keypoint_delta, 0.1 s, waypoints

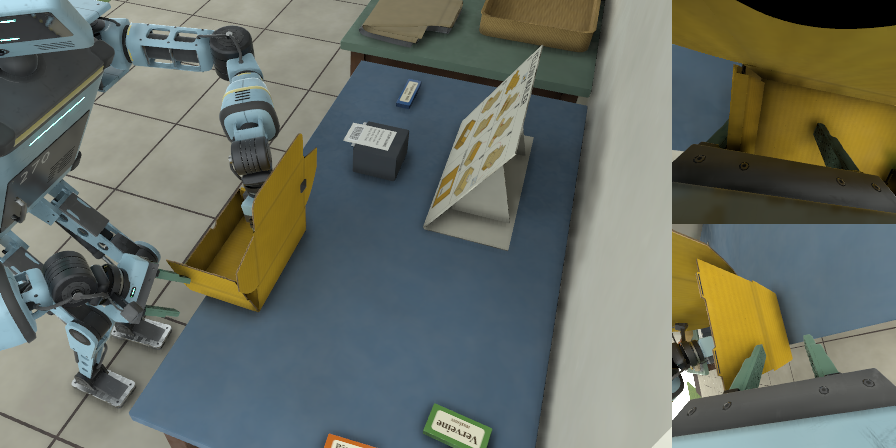R -302 887 649, 62 70 35, -32 64 -70, 54. L -139 960 877, 16 98 -9, -39 -3 -92, 88. Base. Camera 1755, 0 73 68, 100 1 0

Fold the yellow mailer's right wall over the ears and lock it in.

R533497498516478506508502486 L497512498501504501506498509 B500500500
